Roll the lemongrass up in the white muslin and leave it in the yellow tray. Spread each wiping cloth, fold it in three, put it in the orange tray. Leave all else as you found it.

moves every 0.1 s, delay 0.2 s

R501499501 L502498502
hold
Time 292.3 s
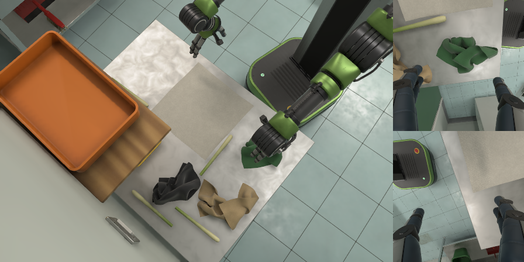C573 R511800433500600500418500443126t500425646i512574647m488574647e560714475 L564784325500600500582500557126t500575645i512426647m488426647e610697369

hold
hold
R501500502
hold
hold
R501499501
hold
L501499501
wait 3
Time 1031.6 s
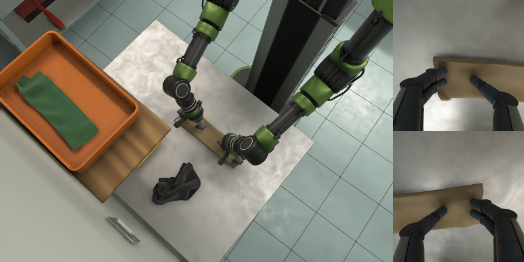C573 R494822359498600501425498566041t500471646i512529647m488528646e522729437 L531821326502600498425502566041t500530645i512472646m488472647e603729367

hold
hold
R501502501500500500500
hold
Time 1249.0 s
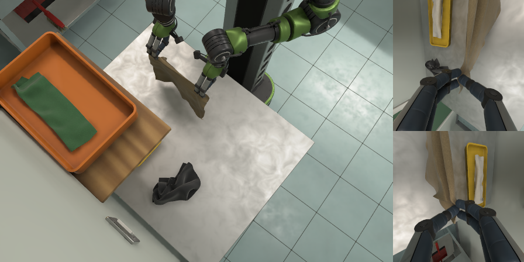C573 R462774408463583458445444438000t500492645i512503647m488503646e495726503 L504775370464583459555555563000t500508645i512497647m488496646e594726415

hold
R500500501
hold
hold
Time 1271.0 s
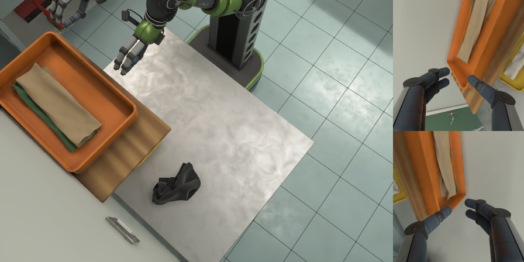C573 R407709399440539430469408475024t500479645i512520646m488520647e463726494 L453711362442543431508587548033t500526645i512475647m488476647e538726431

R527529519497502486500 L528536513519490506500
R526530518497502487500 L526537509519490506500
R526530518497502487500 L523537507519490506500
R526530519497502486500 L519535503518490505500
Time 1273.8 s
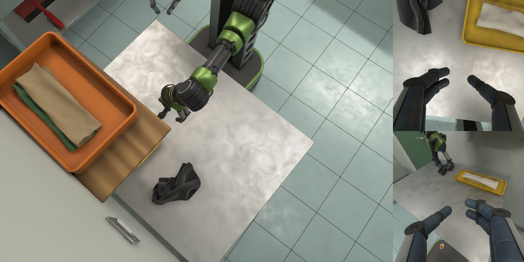C573 R470762445490555417401499511024t500479645i512520646m488520647e504712564 L479786355494600494419499559033t500526645i512475647m488476647e542725421

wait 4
R500500500
hold
hold
hold
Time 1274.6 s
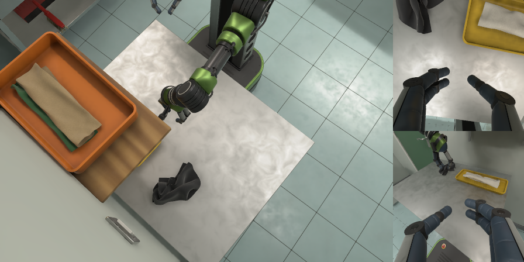C573 R471762445490555417401500511024t500479645i512520646m488520647e504713564 L479786355494600494419499558033t500526645i512475647m488476647e542725421

B501501500
B501509500
B503522500
B505535499
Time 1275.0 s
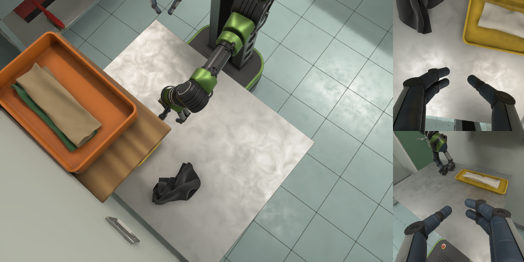C573 R471762444491554417401500511024t500479645i512520646m488520647e505713563 L479786354495600493419500558033t500526645i512475647m488476647e543725420

B506545499
B506551499
B506550499
B506543499
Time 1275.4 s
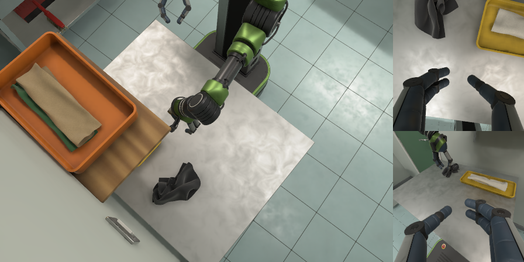C573 R483762430490555417401500511024t500479645i512520646m488520647e516713549 L492786340495600494419499558033t500526645i512475647m488476647e555725406

B504531499
B502517499
B505505500
B515501500
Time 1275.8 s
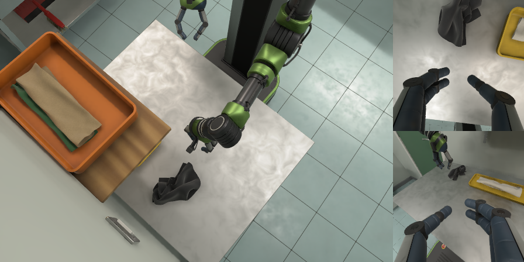C573 R494762418490555417401499512024t500479645i512520646m488520647e528712538 L502787328494600494419499559033t500526645i512475647m488476647e565725395

B528502500
R499501495500500500500 B536505500
B535506500
B526505500
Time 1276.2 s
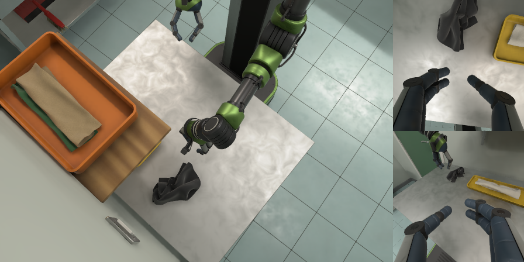C573 R487762413490554416401500512024t500479645i512520646m488520647e521713530 L495785323494600493419500559033t500526645i512475647m488476647e558725387

B512502500
hold
hold
hold
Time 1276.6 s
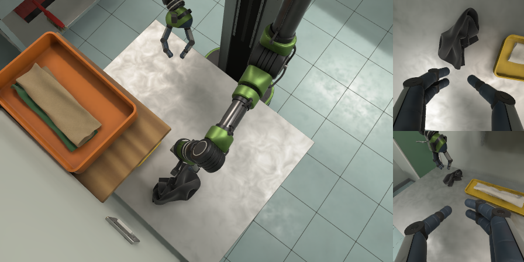C573 R483763402490555417401500512024t500479645i512520646m488520647e517712524 L491787313495600494419499559033t500526645i512475647m488476647e555725381

hold
hold
hold
hold
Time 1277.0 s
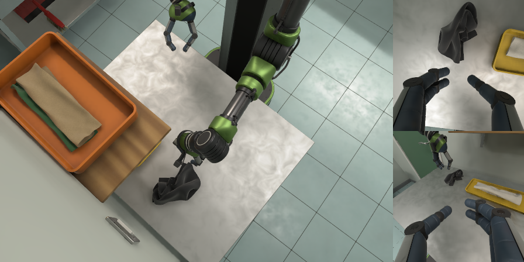C573 R484762406490554416401500512024t500479645i512520646m488520647e517713524 L491785316494600493419499559033t500526645i512475647m488476647e555725381

hold
hold
hold
hold
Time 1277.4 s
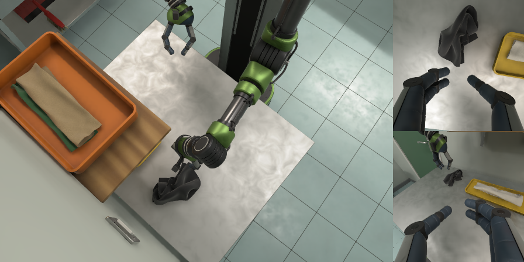C573 R483762404490554417401500512024t500479645i512520646m488520647e517712524 L491786315494600494419499559033t500526645i512475647m488476647e555725381

hold
R500502499 L500503499
R500508500e500508500 L500509500e500509500
R501517501e500517500 L501517501e500518500
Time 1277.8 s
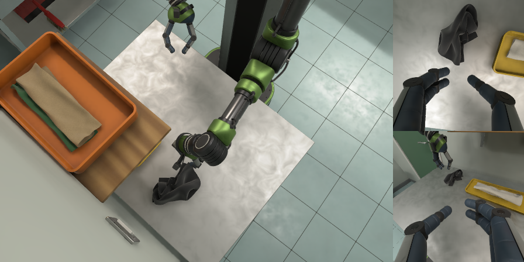C573 R483762405490554417401500512024t500479645i512520646m488520647e517712524 L491786315494600494419499559033t500526645i512475647m488476647e555725381

R501526502e500525500 L501525502e500525500
R501531502e499527499 L501530502e500526500
R501529501e499527499 L501529501e500526500
R500527500e500526499 L500527500e500526500
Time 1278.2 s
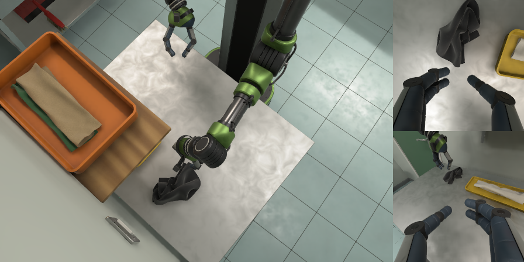C573 R483770405490554417401500512024t500479645i512520646m488520647e517719524 L491794315494600494419499559033t500526645i512475647m488476647e555732381

R500523500e500526500 L500523500e500526500
R500517501e501523501 L500517501e500524500
R501509501 L501508501
hold
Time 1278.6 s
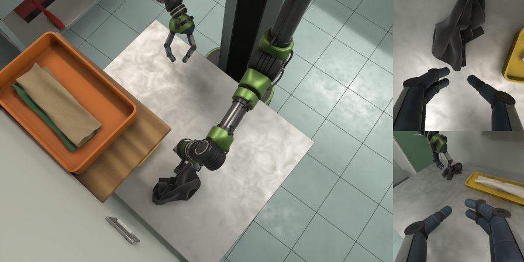C573 R483779405490554417401500512024t500479645i512520646m488520647e517728524 L491803315494600494419499559033t500526645i512475647m488476647e555741381

hold
hold
hold
hold
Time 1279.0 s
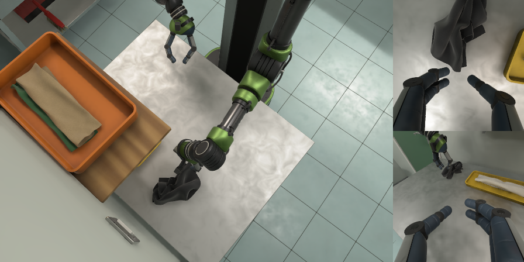C573 R483780405490554417401500512024t500479645i512520646m488520647e517730524 L491803315494600494419499559033t500526645i512475647m488476647e555743381

L499503498500503499500t500502500i500498500m500498500
L499506496501507498500
L498511492501513497500
L497515490502517496500
L497517490502519495500
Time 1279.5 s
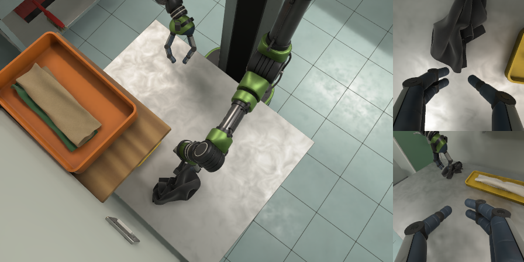C573 R483780405490554417401500512024t500479645i512520646m488520647e517730524 L491805314496600494422500563036t500527645i512474647m488474647e553741378

L498518492502519495500
L500517495502514496500
L501517498501509498500
L501517499
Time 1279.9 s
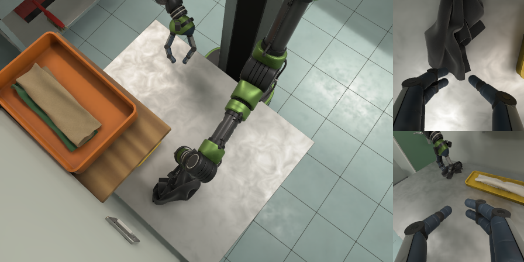C573 R483780405490554417401500512024t500479645i512520646m488520647e517730524 L490811310500600497438502578037t500527645i512474647m488474647e546736368

L501517500
L501514500
L501510500500500500500
hold
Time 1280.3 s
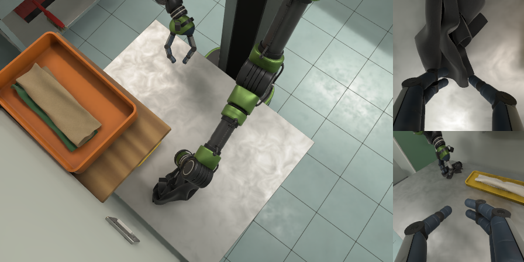C573 R483780405490554417401500512024t500479645i512520646m488520647e517730524 L490817310501600498442502581037t500527645i512474647m488474647e544734365

hold
hold
hold
L501501501
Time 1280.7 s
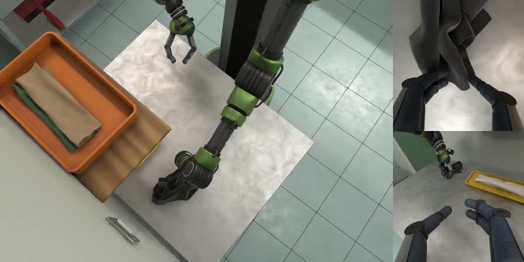C573 R483780405490554417401500512024t500479645i512520646m488520647e517730524 L490819310501600498442502581037t500527645i512474647m488474647e544734365

L500503501
L500506501
L500507501
L501507501
L501504500
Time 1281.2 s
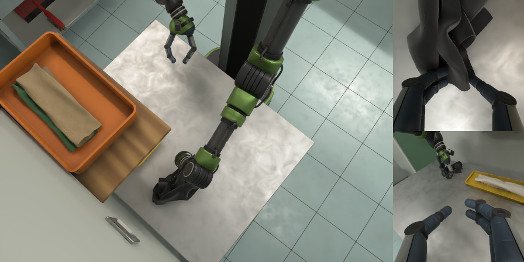C573 R483780405490554417401500512024t500479645i512520646m488520647e517730524 L490821310501600498442502581037t500527645i512474647m488474647e543733364

L501502500
hold
Lm500499500
hold
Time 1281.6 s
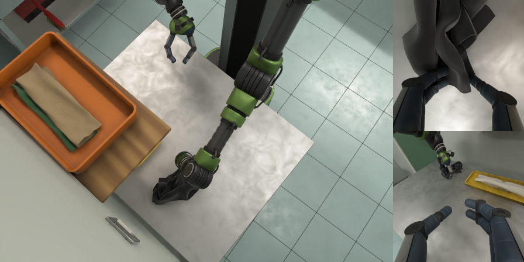C573 R483780405490554417401500512024t500479645i512520646m488520647e517730524 L490822310501600498442502581036t500528645i512474647m488474647e543732363

Lm500499499
hold
Lt500509500i500491500m500490500
L502501499t500520500i500480499m500483500
L502501498t500530499i500471498m500478500
L503501498t500528498
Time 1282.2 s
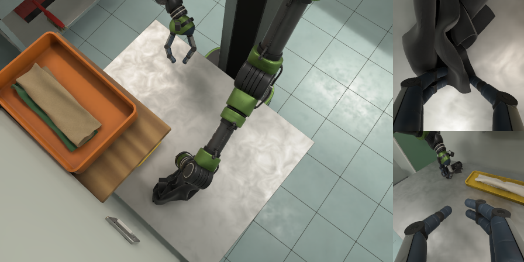C573 R483780405490554417401500512024t500479645i512520646m488520647e517730524 L490822309501600498442502581051t500534645i512466647m488466646e543732363

L503501499t500521497i500491500
L503500499t500512498i500501501m500496500
L503500498t500502500m500501500
L503499498t500488503i500506501m500506501
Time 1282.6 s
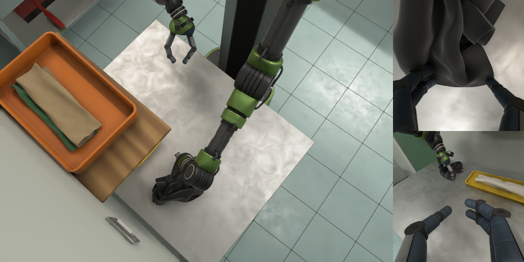C573 R483780405490554417401500512024t500479645i512520646m488520647e517730524 L491823308501600498442502581097t500563643i512447646m488451646e543732362

L503499497t500478502i500511500m500511500
L503500498t500472501i500516500m500516500
L503500497m500513499
Lt500487499i500510499m500511499
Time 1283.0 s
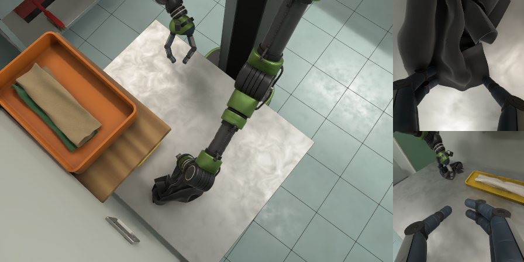C573 R483780405490554417401500512024t500479645i512520646m488520647e517730524 L492822307501600498442502581068t500545645i512458647m488461646e543732361

L503501497t500492499i500509499m500509499
L503500497m500507500
L503500497t500498500
L503500497
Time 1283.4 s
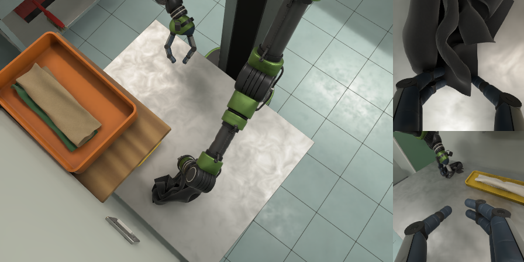C573 R483780405490554417401500512024t500479645i512520646m488520647e517730524 L493823306501600498442502581043t500531644i512470646m488473646e543731360

L503500497t500500501
L503500497i500501501
Lt500500501i500500501
hold
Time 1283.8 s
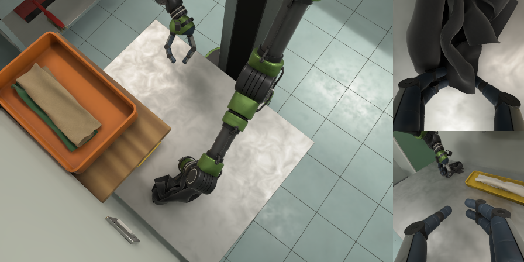C573 R483780405490554417401500512024t500479645i512520646m488520647e517730524 L493822305501600498442502581042t500532645i512471646m488475646e543730359

hold
Lm500500501
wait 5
L501500501
hold
hold
Li500501500
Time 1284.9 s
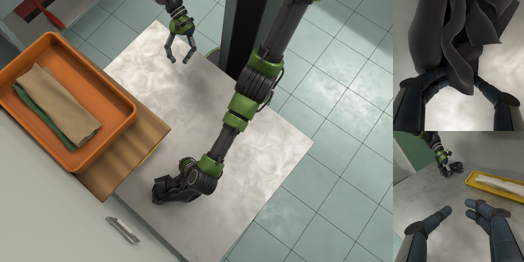C573 R483780405490554417401500512024t500479645i512520646m488520647e517730524 L494822305501600498442502581042t500532645i512471647m488475647e543730359

hold
hold
hold
Lm500501500
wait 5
Lt500499500
hold
hold
hold
Lt500501500i500498500m500498500
Lt500510501i500489501m500487501
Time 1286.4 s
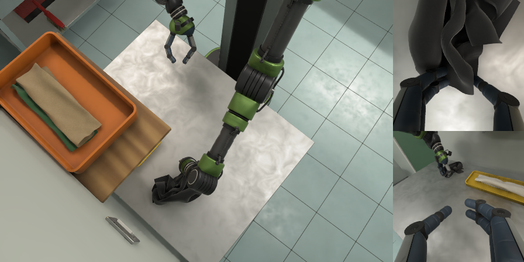C573 R483780405490554417401500512024t500479645i512520646m488520647e517730524 L494822305501600498442502581041t500532645i512472647m488476647e543730359

Lt500519500i500479500m500476500
Lt500521500i500478500m500474500
L500500501t500518499i500485499m500478498
Lt500513499m500485498
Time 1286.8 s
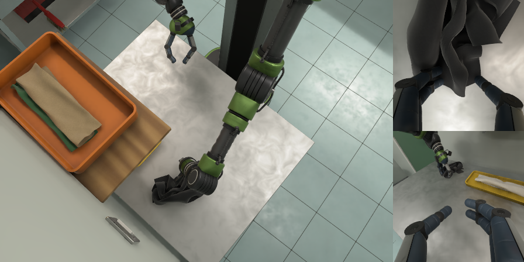C573 R483780405490554417401500512024t500479645i512520646m488520647e517730524 L494822305501600498442502581074t500547646i512454647m488456647e543730359

Lt500509499m500496499
Lm500501500
Lt500501500i500501500m500503501
Lt500492501i500505500m500506501
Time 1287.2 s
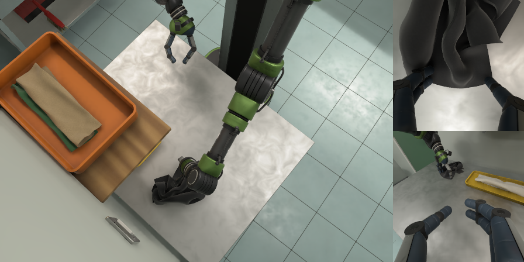C573 R483780405490554417401500512024t500479645i512520646m488520647e517730524 L494822305501600498442502581096t500560645i512447647m488445646e543730359

Lt500485501i500509500m500509501
Lt500483501i500510501m500511501
Lt500488500i500508500m500508500
Lt500493500i500506500m500507500
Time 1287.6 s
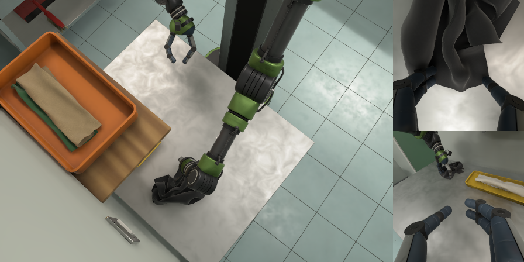C573 R483780405490554417401500512024t500479645i512520646m488520647e517730524 L494822305501600498442502581076t500548646i512455647m488453647e543730359

Lt500495499i500506499m500505499
Lm500505499
Li500504500
Lt500498500i500503500m500503500
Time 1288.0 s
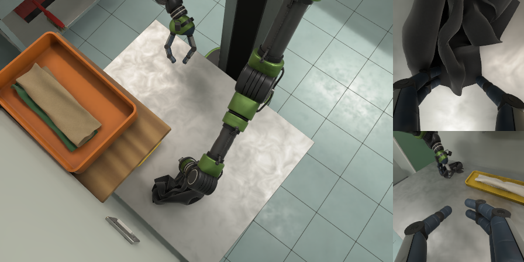C573 R483780405490554417401500512024t500479645i512520646m488520647e517730524 L494822305501600498442502581061t500540645i512463646m488461646e543730359

hold
hold
Li500501500m500501500
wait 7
Lt500501500i500499500m500499500
L500499501t500506501i500493501m500494501
Lt500512501i500486501m500488501
Lt500513500i500486500m500487500
Lt500511499i500490499
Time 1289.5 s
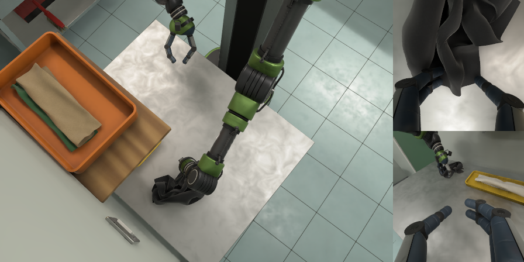C573 R483780405490554417401500512024t500479645i512520646m488520647e517730524 L494822305501600498442502581063t500541646i512461647m488460647e543730359

Lt500507499
Lt500505500
hold
Lt500501500
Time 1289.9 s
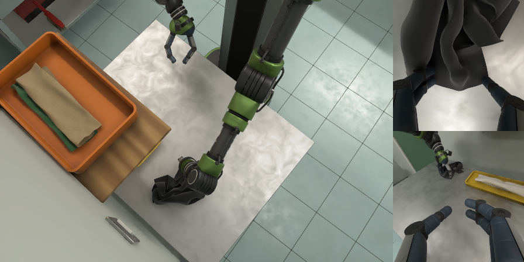C573 R483780405490554417401500512024t500479645i512520646m488520647e517730524 L494822305501600498442502581087t500554645i512449647m488450647e543730359

Lt500499500
Lt500497500i500503500m500502500
Lt500493500i500506500m500505500
Lt500490500i500508500m500508500
Lt500499500i500498500m500498500
hold
Lt500505500
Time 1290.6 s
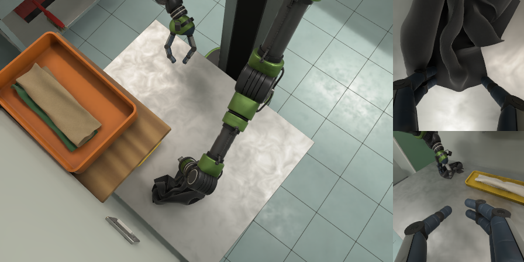C573 R483780405490554417401500512024t500479645i512520646m488520647e517730524 L493822305501600498442502581076t500548645i512455646m488455647e543730359

Lt500504500
hold
Li500499500
hold
L500496501t500500501
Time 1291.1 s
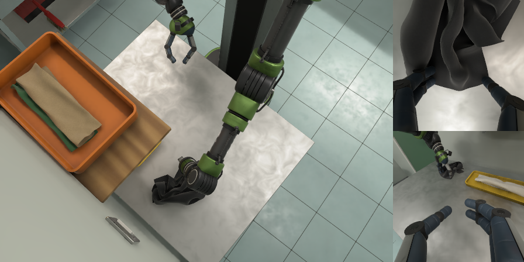C573 R483780405490554417401500512024t500479645i512520646m488520647e517730524 L494822305501600498442502581087t500553645i512450646m488450647e543730359

L500492501
L500487501t500499500
L500485502
L499487502
L500493502t500499500
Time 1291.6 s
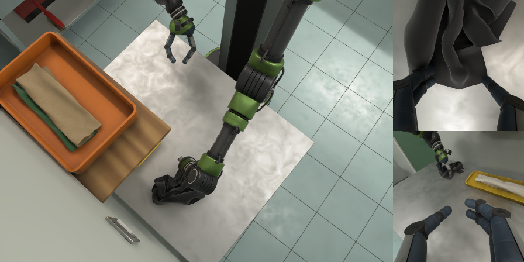C573 R483780405490554417401500512024t500479645i512520646m488520647e517730524 L493820305501600498442502581086t500553646i512449646m488450647e544732361

hold
hold
L500498501500499500500t500497500i500504500m500503500
L499498502500498500500t500489500i500512500m500512500
L498497504500496500500t500488500i500512500m500512500
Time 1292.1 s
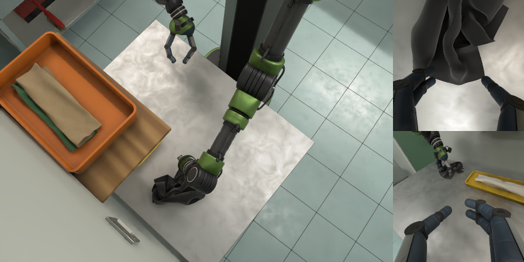C573 R483780405490554417401500512024t500479645i512520646m488520647e517730524 L493817305501600498442502581085t500552646i512449646m488450647e545732362

L497496505500494500500t500488500i500512500m500512500
L497496506499493500500t500488500i500512500m500512500
L496496506499492500500t500488500i500512500m500512500
L496497506500491500500t500488500i500512500m500512500
